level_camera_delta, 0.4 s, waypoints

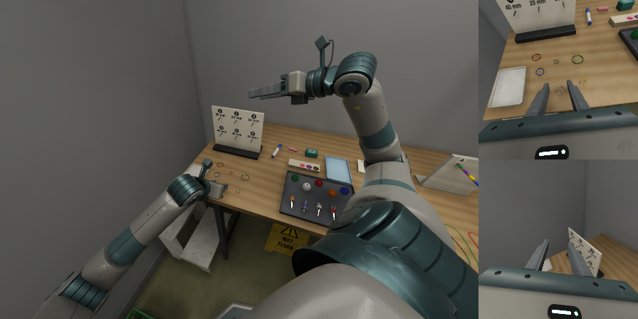R 62 182 533, -72 35 60, 69 31 65, 48. L -82 526 442, 24 71 67, 94 0 -34, 46. Camera 572, 0 66 76, 100 0 0

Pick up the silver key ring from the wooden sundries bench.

R500500500 L502532512
